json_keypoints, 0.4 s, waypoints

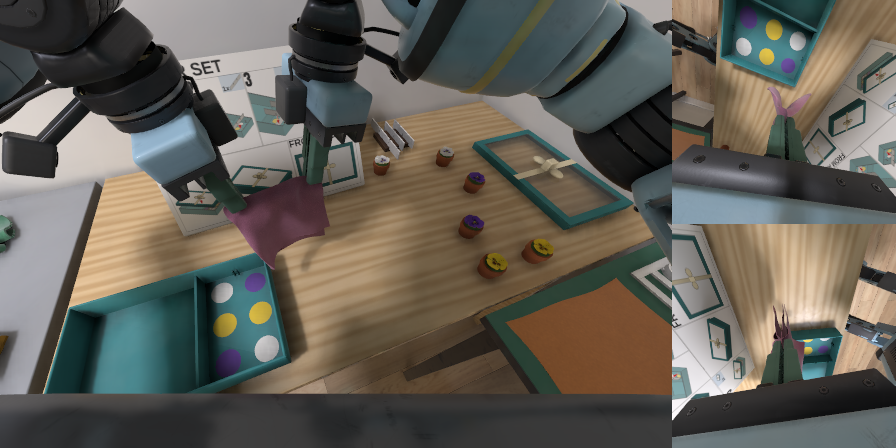R 468 30 210, -9 16 -98, -88 -48 0, 3. L 417 125 211, 9 -16 -98, 88 48 0, 2. Base. Head 0 53. Camera 215 -1 431, 60 0 -80, 0 -100 0
{"right": {"points": [478.1, 11.1, 328.0, 477.7, 35.9, 210.0, 457.8, 25.1, 210.0]}, "left": {"points": [406.9, 143.3, 328.7, 427.0, 129.8, 210.7, 407.8, 119.4, 210.6]}, "base": [0.0, 0.0, 0.000], "head": [0.000, 0.929]}

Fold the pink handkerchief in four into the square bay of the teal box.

{"right": {"points": [478.2, 11.7, 326.9, 479.2, 36.2, 208.9, 458.3, 24.9, 208.7]}, "left": {"points": [406.9, 144.6, 327.2, 427.8, 131.6, 209.2, 407.4, 120.5, 209.1]}, "base": [4.2, -7.9, 0.237]}
